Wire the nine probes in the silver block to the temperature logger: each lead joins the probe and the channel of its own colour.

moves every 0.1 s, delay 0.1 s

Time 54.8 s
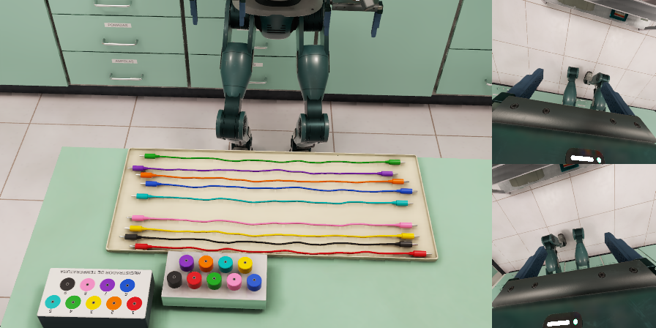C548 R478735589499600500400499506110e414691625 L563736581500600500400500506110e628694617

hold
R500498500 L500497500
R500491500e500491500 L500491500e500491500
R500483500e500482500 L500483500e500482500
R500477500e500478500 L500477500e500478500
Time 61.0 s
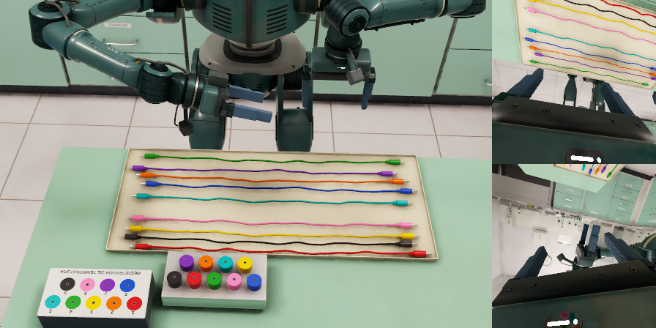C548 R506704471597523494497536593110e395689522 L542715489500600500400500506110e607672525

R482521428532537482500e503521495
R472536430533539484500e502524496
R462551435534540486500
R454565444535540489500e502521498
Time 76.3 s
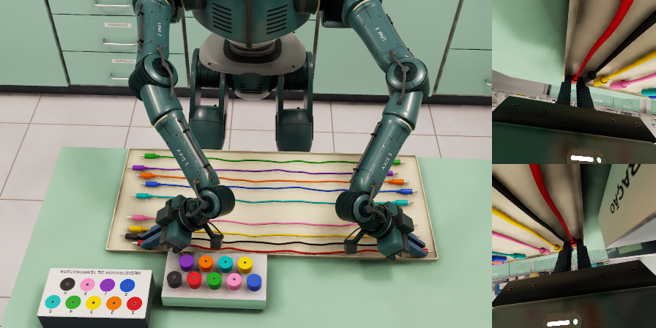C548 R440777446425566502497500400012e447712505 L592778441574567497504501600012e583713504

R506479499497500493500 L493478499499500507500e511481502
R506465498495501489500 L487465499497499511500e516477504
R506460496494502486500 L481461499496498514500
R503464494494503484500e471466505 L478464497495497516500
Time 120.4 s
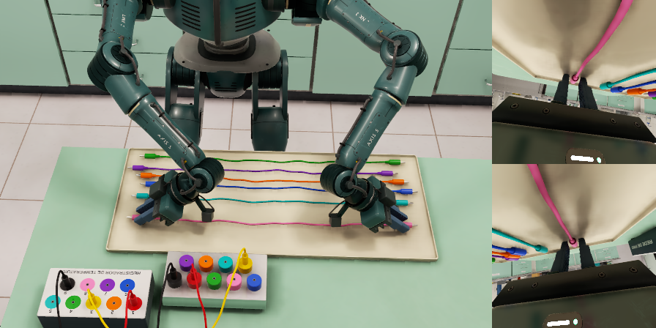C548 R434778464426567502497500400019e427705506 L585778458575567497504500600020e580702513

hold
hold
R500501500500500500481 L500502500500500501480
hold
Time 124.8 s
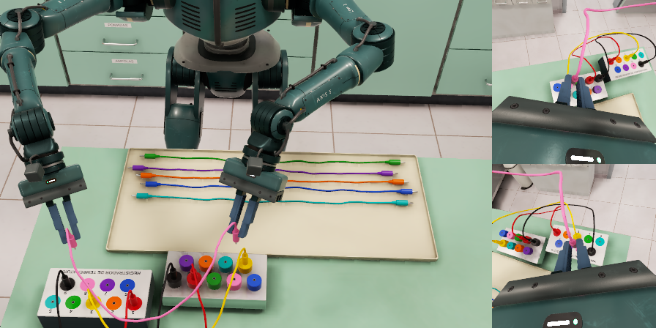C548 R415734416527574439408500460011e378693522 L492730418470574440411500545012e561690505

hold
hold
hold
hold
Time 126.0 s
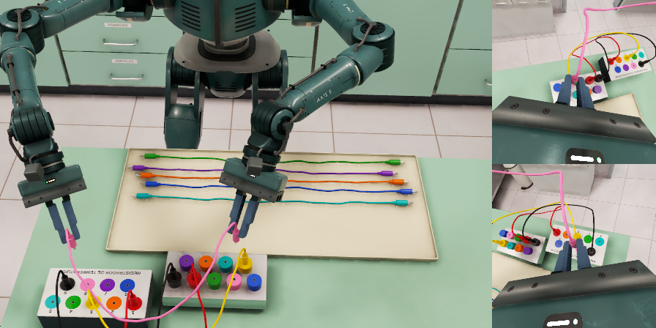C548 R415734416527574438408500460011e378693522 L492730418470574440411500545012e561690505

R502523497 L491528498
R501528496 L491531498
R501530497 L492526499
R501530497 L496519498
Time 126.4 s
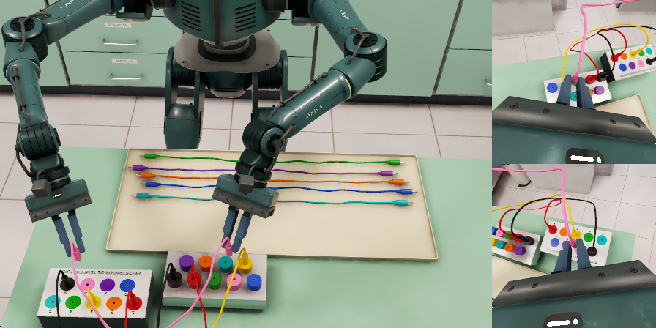C548 R416745415526575439408499460011e379698520 L488742417470574440410500544012e558695504

R501530496 L504523496
R501529497500501500500e506511496 L510532495e501514501
R500523498 L509527495
R500514499 L503516499
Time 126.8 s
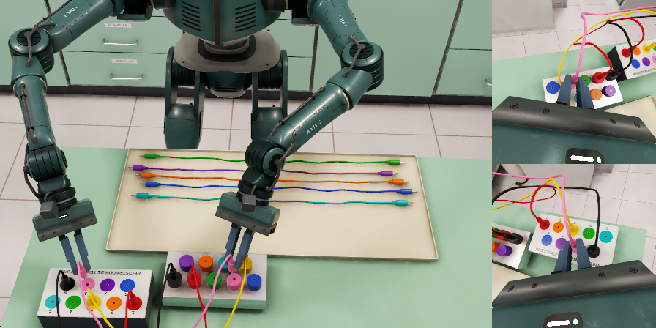C548 R416758414526575439408499461011e381704519 L490754416470574440410500544012e557701503

R500509500 L500509500
R500505500 L500507500
R500505500 L500506500
R500505500 L500506501
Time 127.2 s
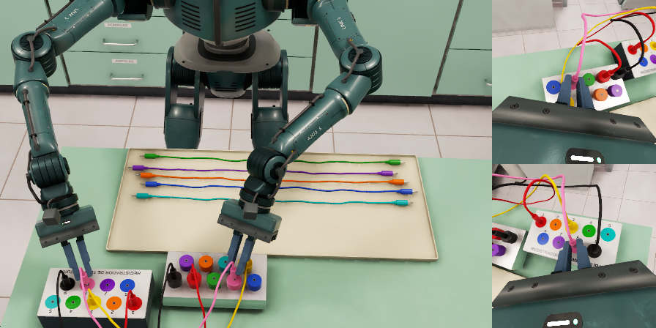C548 R416761414526574438408499461011e382706518 L490757415470574440410500544012e557704503

hold
R500504500
hold
hold
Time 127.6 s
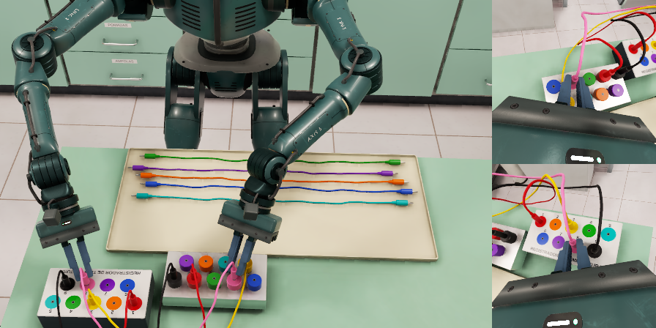C548 R416762414526574438408499461011e382707518 L490758415470574439410500544012e557704503

hold
hold
hold
R499508500 L500510500
R499513501501500501500 L500515501
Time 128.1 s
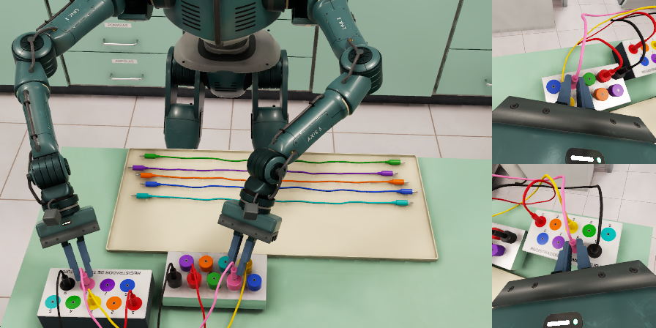C548 R416762414526574438408499461011e382707518 L490758415470574439410500544012e557704503

R499517501502500501500 L500519501502500500500
R499518501 L501521502503500499500
R499520501504500501500 L501524502504500498500
R499521502 L501525502
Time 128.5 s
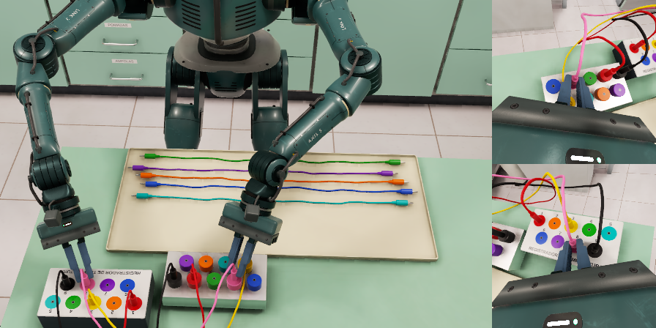C548 R416763414526573437408499461011e383708518 L490759415469573439411500545012e557706503

R499521502 L501522502
R499517502 L501521502
R499511501 L500515502
R499506500503500501500 L500509501503500499500
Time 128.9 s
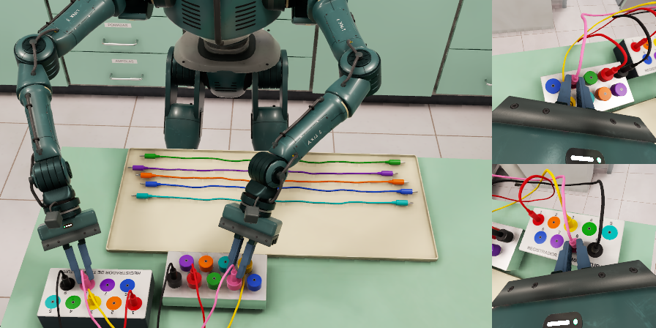C548 R416764414526573437408499461011e383709518 L490761415469573439411500545012e556706503

R499501500502500501500 L500504500
R500498500 L500500500501500500500
hold
R500497500500500500500
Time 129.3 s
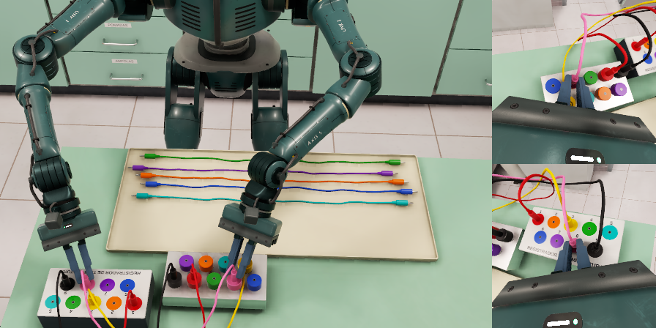C548 R416764414525575438408499461011e383708518 L490761415470574440411500545012e557706503

hold
hold
R499499500
R499501500499500500510 L500501500500500500510
R499501500499500500507 L500501500500500500506
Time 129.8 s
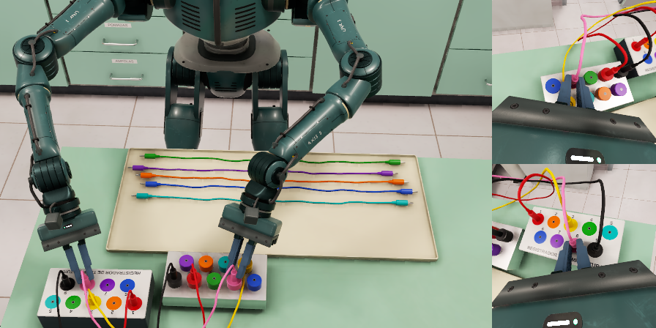C548 R416764414526575439408499460011e383708518 L490761415470574440411500545012e557706503

R500502500500500500500
L500502500
R500500501 L501501501
R497492508501499502500 L504493507501501498500e506489501
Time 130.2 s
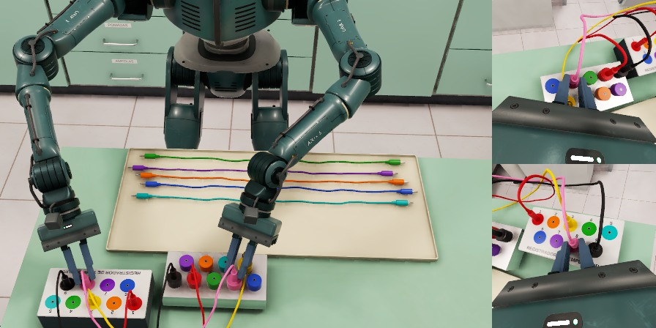C548 R416765414526574438408499460018e383708518 L490761416470574440411500545018e557706503

R493483516503497504500 L508483515502502496500
R489472525504496506500 L512472524503503494500
R488467532505495508500 L516467530505505493500
R493471533507493510500e484472515 L521470531506506491500
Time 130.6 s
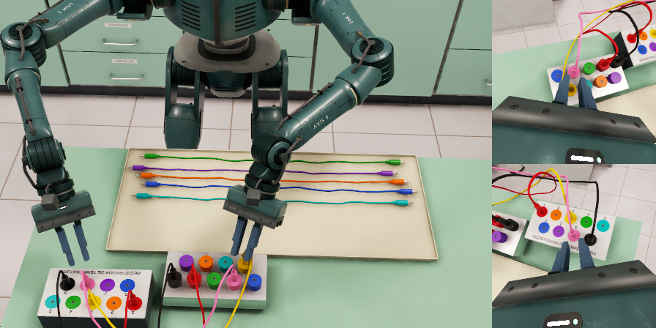C548 R412756422523579443410494456018e377703522 L494752423473578444413504548018e562699505

R499479532509492512505e494474507 L524478529507507489505
R504489527510492513500 L527487525509508487500
R507495523509492513500 L529493521509509486500e510485507
R511499521509491513500 L529499519509509486500e508488506
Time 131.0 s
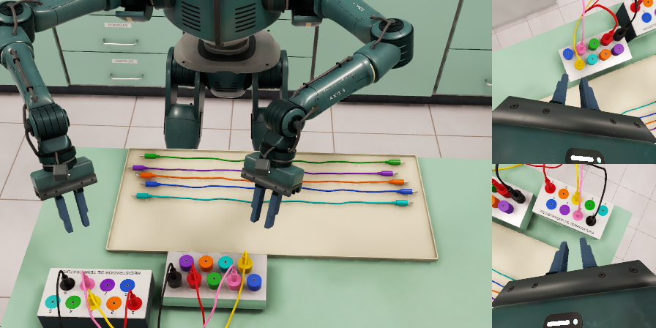C548 R412748435514588455417485445023e372692526 L505743436482588456420513559023e571691509

R512501520509491513500 L530502518509509486500e507492505
R513503519509491513500 L530504517509509486500e507495505
R512504519509492513500 L530504516509508486500e505495504
R512504519509492513500 L530504516508508486500e505494504
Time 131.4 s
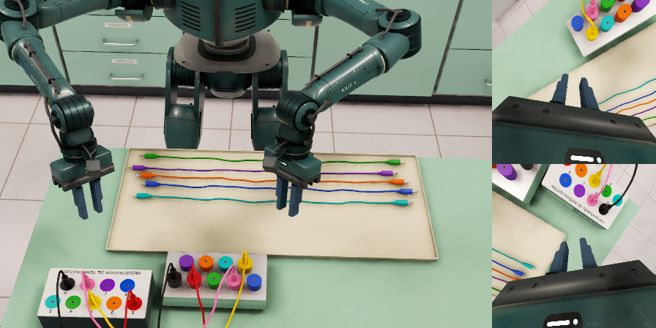C548 R418748443501595468429478433023e377688524 L518744443496595469433520571023e575687512

R512504519509491513500 L530504517508509486500
R512506519510491513500 L530506517509509486500
R513507519510491513500 L530507517509508486500
R513508519509492513500 L530509516508508486500
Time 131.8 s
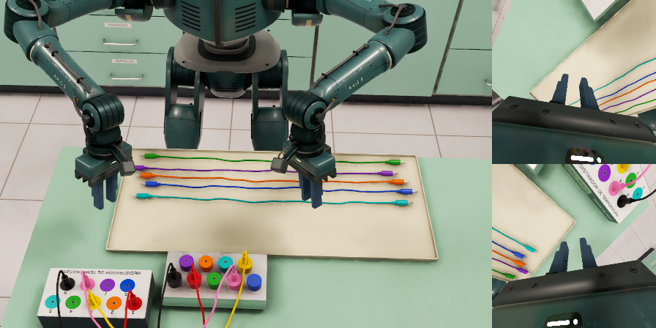C548 R423750452485597481444476421023e384684520 L532747451513597481448524582023e578685513

R512509519509492514500 L531510516508508486500
R512510519509491514500 L531512516509508486500
R512512518509491513500 L530513516509509486500e504499503
R512513518509492513500 L530514517508509486500e504499503
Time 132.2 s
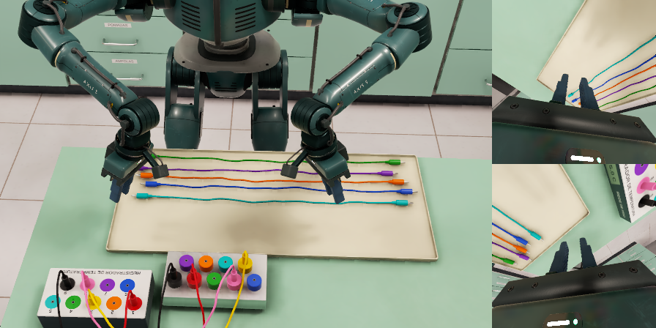C548 R429754460467594491460477411023e393684515 L545752458532594490464522591023e580686515

R512513518509492513500e528501490 L530514516508508486500e504501503
R513514518510491513500 L530516515508508486500
R513514518509491513500 L530517516509509486500
R512516518509492513500 L530517516509509486500
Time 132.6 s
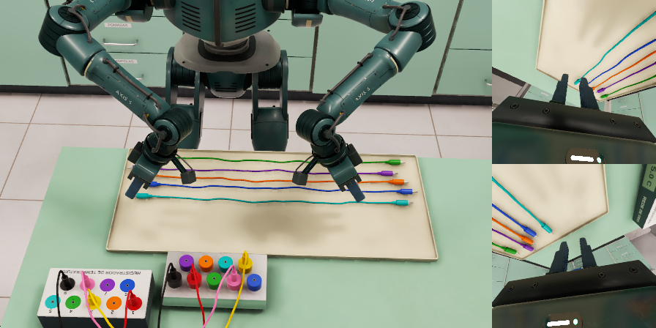C548 R434760468449586498476484404023e405685511 L558758465550586496480516597023e582686516

R512516518509492513500 L530517516508509486500
R513515517509491513500 L530518515508508487500
R512514517509491513500 L529517514508508487500
R510512514507493511500 L524513512507507489500
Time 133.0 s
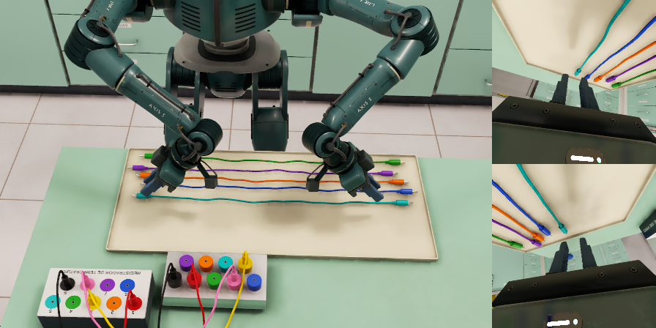C548 R440767476433574501491494401023e417690507 L572766472567574498496506600023e584689517

R508509510505495508500 L517510509505505492500e505510502
R504505505503498504500 L509505505503503495500e503508501
Le501504500
hold
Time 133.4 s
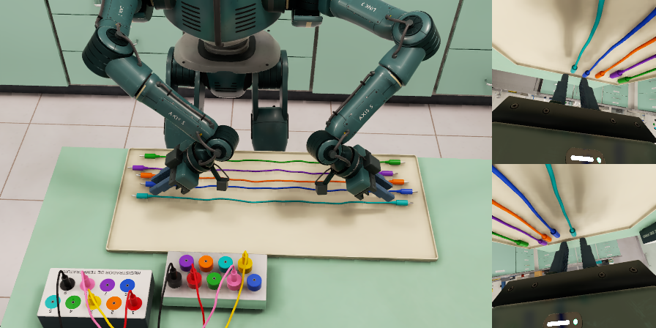C548 R442770479425567502497500400023e426695506 L578770475574567498503500600023e586693518

hold
R495503501500500500496 L505504500500500500497
R490507501 L511507499
R486510500 L515510499e510509507
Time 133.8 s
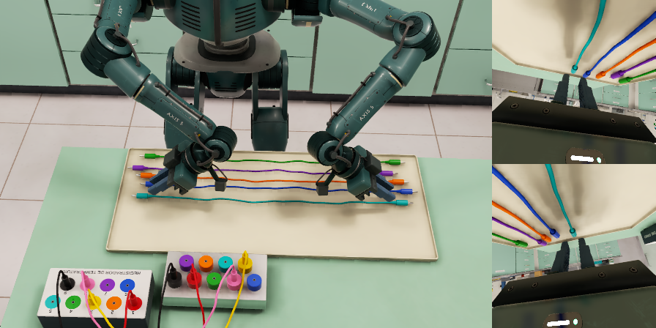C548 R441771479425567502497500400019e425695506 L580771475574567498503500600020e586693518

R486512500 L516511500e511512508
R489512500 L513512500e508511506
R494511500 L507511500e504507503
R498509500 L502510500e499503499
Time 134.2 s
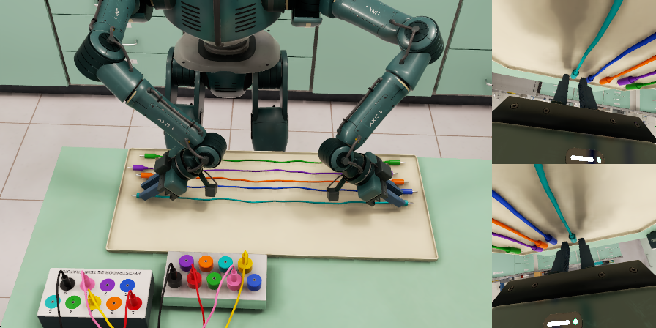C548 R435776479425567502497500400019e421697506 L586775475574567498503500600020e590698520

R500508500 L500508500e499503499
R500505500 L500504499e499503499
L500502500
hold
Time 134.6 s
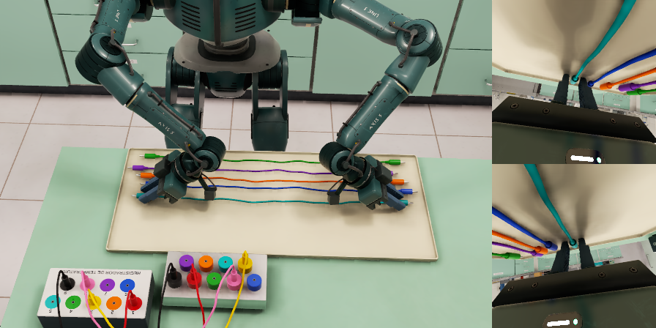C548 R435778480425567502497500400019e422699506 L586778474575567498503500600020e589699520

hold
R500501500500500499481 L500502500500501501480
hold
hold
hold
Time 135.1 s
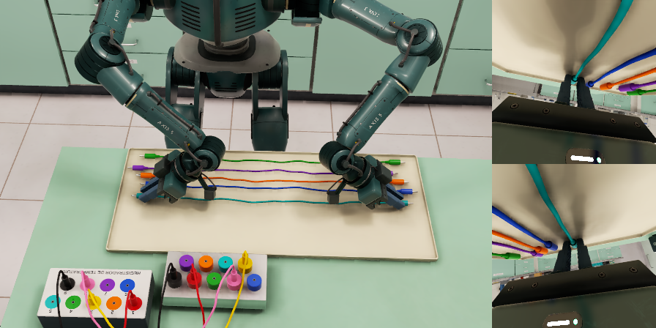C548 R435778480426567502497500400012e421699506 L586778474574567497504501600012e589699520

hold
hold
R503490500499501497500 L497490501500500503500
R506476499498501494500e491478502 L493477501499499506500
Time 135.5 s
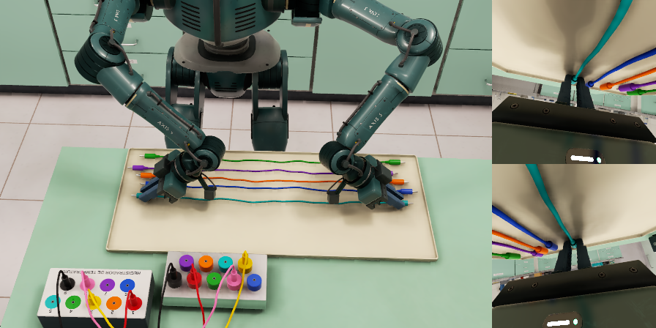C548 R435778480426567502497500400011e421699506 L586778474574567497504500600012e589699520

R507462496496501490500 L487463499497499510500
R506457493494502487500 L482457497496499513500
R501459487493503485500 L478459494495497516500
R497463483493503484500 L475464492494496517500
